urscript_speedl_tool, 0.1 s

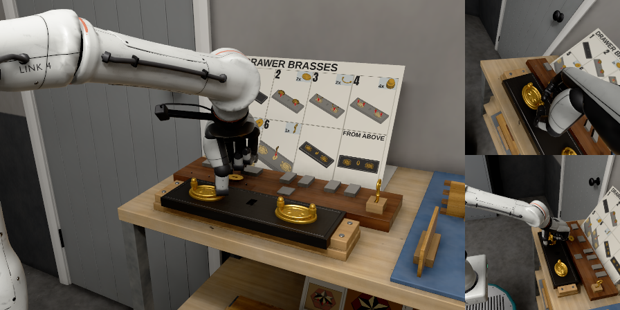R -36 413 852, 0 100 0, -3 0 100, 4, tips 25 48 155, 26 84 157, 9 63 102, -14 58 91, -30 57 82. Base. Camera 471, -1 37 93, 100 3 0

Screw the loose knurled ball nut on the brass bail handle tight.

speedl(in_tool([0.000, 0.000, 0.000, 0.00, 0.00, 0.00]), a=5)
rq_move(255)
set_thumb([-0.046, 0.035, 0.000])
set_index([0.053, -0.035, -0.003])
set_middle([0.000, 0.000, 0.000])
set_ring([0.000, 0.000, 0.000])
set_little([0.000, 0.000, 0.000])
set_base([0.000, 0.000, 0.00])
